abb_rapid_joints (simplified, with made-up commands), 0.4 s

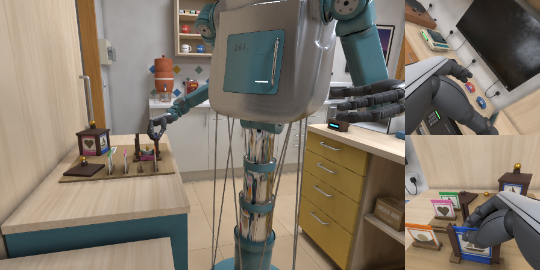R joints -51 6 33 103 110 -29 -36, 178 -404 99, 55 49 -68, 71 -70 6, 0, tips 15 40 124, 24 55 126, 6 55 125. L joints -23 14 40 121 94 -68 28, 327 307 326, 29 -95 -15, -94 -31 16, 96, tips 15 12 123, 21 -106 124, 4 -106 125. Torso joints 529. Base. Camera 834 395 375, -75 -62 -25, -64 77 1
T_ROB_R: MoveAbsJ [-50.7,5.8,33.0,103.0,110.4,-28.7,-35.9], v10, fine, tool0;
T_ROB_R: g_MoveTo 0.0;
T_ROB_R: Set_thumb [14.6,40.1,124.3];
T_ROB_R: Set_index [24.1,54.7,125.7];
T_ROB_R: Set_middle [6.4,55.2,125.5];
T_ROB_L: MoveAbsJ [-22.7,13.7,39.8,120.8,93.9,-67.8,28.2], v10, fine, tool0;
T_ROB_L: g_MoveTo 96.0;
T_ROB_L: Set_thumb [15.1,11.9,123.1];
T_ROB_L: Set_index [21.2,-105.6,124.3];
T_ROB_L: Set_middle [4.1,-106.1,125.3];
Set_torso [528.8];
Set_base [0.0,0.0,0.0];

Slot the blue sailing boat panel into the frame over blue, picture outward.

T_ROB_R: MoveAbsJ [-50.7,5.9,32.9,103.0,110.3,-28.6,-35.8], v10, fine, tool0;
T_ROB_R: g_MoveTo 12.8;
T_ROB_R: Set_thumb [14.5,30.4,124.1];
T_ROB_R: Set_index [23.7,62.9,125.6];
T_ROB_R: Set_middle [6.4,65.3,125.2];
